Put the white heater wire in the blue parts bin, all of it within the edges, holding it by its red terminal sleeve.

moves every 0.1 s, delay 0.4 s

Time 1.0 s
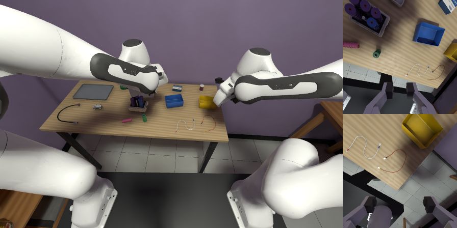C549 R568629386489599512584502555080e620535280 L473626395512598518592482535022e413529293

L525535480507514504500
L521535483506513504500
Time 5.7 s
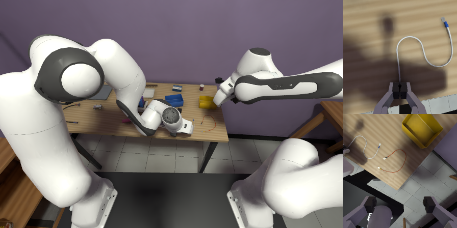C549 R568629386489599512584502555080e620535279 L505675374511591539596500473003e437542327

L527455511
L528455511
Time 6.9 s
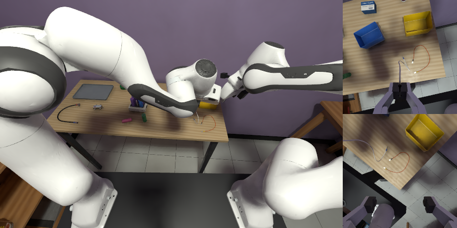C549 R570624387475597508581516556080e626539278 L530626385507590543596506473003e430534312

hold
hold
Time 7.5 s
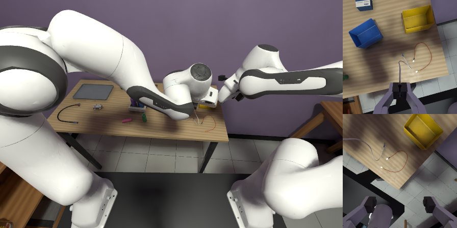C549 R569626386482598510582509556080e624537278 L528630385509591541595504469003e431535313

hold
hold
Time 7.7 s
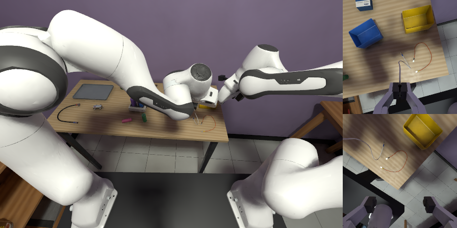C549 R570626386483598510582509556080e623537278 L528630385509591541595504469003e431535313

L485501503
L470500507500499500500
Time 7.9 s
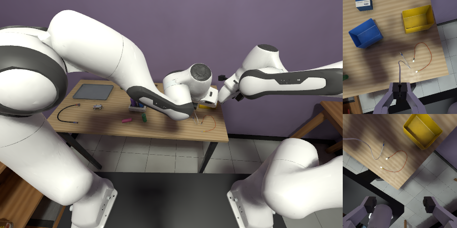C549 R570626386483598510582509556080e623537278 L528630385509591541595504469003e430535313

L465490510499494496500
L469479512498489493500
L477466513499487492500
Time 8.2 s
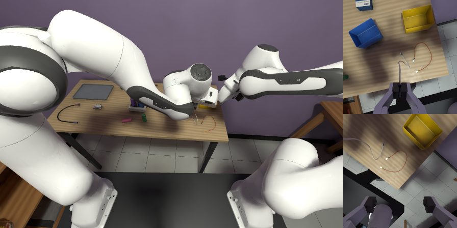C549 R570626386483598510582508556080e623537278 L528630385509591541595504469003e430535313

L485457515499487492500
L491453516498487492500
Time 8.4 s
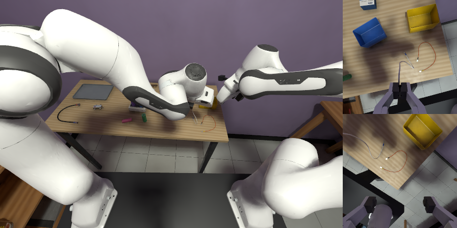C549 R570626386483598511582508556080e623537278 L522630386509590542595504470003e428533310

L493453518498486491500
L494457518498487491500
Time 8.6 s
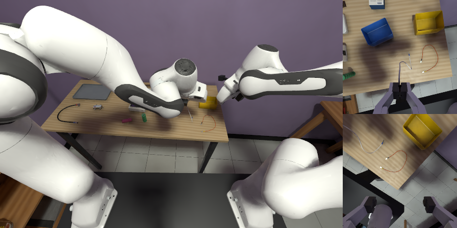C549 R570626386483598511583508556080e623537278 L516627388511591541597500475003e424531305

L494463518498487491500
L494471519498487491500
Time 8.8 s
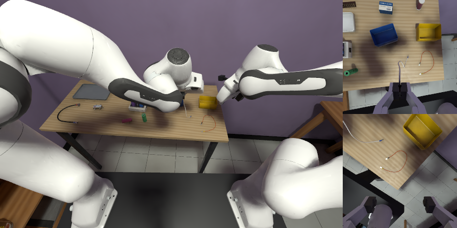C549 R569626386483598511582508556080e623537278 L511617392513590542599491488003e421530300

L494479518498488491500
L494487518497487492500
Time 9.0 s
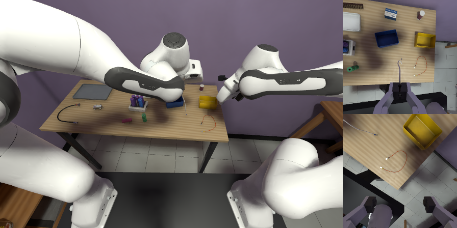C549 R569626386483598511582508556080e623537278 L509606396515590542599484499003e419529297

L493492519497487491500
L494497519498488491500
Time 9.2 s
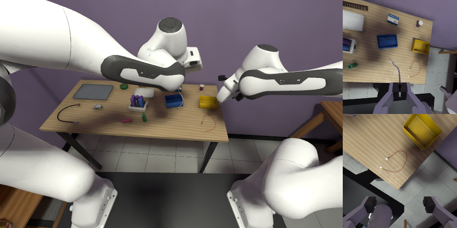C549 R569626386483598511582508556080e623537278 L508597400517589542597477509003e418529296

L494499518498488491500
L494501518497487491500
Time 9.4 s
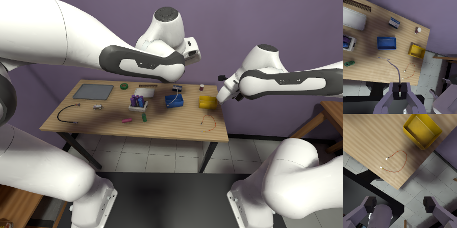C549 R569626386483598511583508556080e623537278 L507593404519589542594471519003e418529297

L493501518497487491500
L493499518497488491500
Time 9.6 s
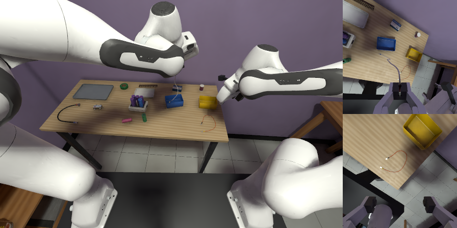C549 R569626386483598511583508556080e623537278 L505591408521589542589465529003e418529298

L494499518497488491500
L494500518496488491500
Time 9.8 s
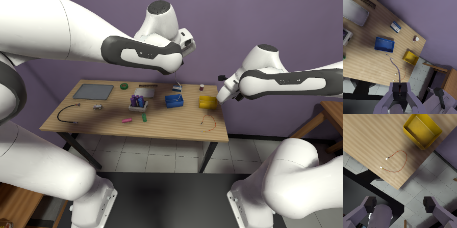C549 R569626386483598511583508556080e623537278 L504590412523588542583460538003e418530300

L494501516497489492500
L496500510498493495500
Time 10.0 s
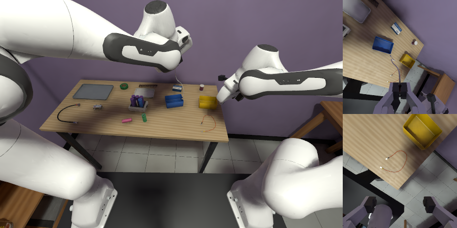C549 R570626386483598511583508556080e623537278 L502591416525587542576455548003e419530302

hold
hold
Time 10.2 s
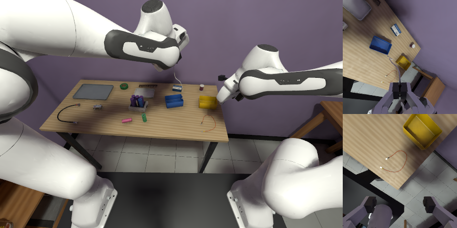C549 R569626386483598511583508556080e623537278 L501590420527586543567452556003e419530304

hold
hold
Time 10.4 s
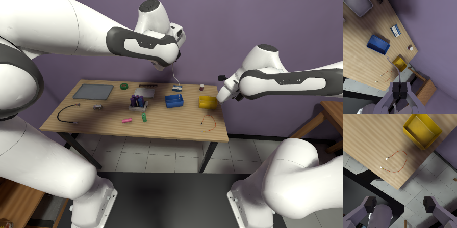C549 R569626386483598511583508556080e623537278 L500590424528586543559449563003e419531306

hold
hold
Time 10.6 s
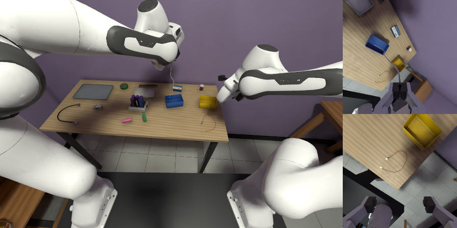C549 R570626386483598511583508556080e623537278 L499590425529586542557449565003e419531307

L500500501
hold
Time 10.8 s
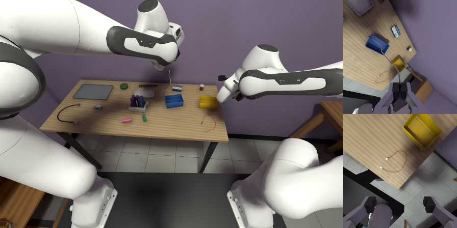C549 R569626386483598511582508556080e623537278 L499590425529586543557449564003e419531307

hold
hold
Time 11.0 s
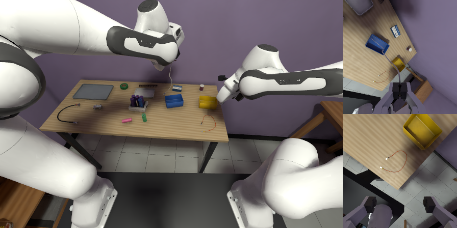C549 R569626386483598511582508556080e623537278 L499590424529586543557449564003e419531307

hold
hold
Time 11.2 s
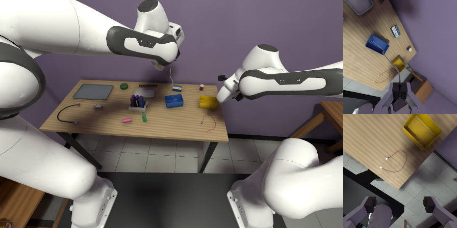C549 R569626386483598511582508556080e623537278 L499590425529586543557449564003e419531307

hold
hold
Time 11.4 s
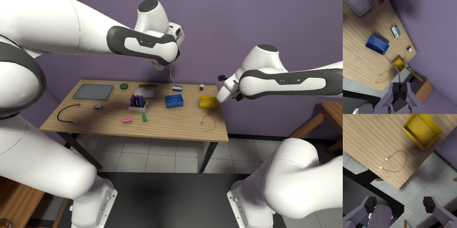C549 R569626386483598511583508556080e623537278 L499590425529586542557449564003e419531307

hold
hold
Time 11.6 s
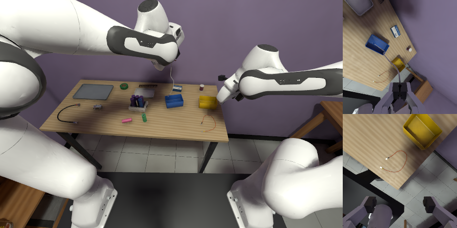C549 R569626386483598511583508556080e623537278 L499590425529586542557449564003e419531307

hold
hold
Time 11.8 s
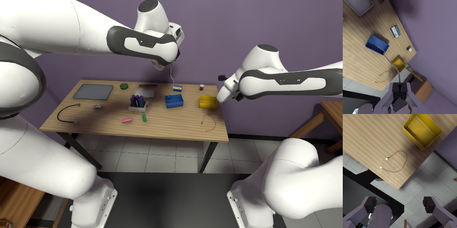C549 R569626386483598511582508556080e623537278 L499590425529586542557449564003e419531307

hold
hold
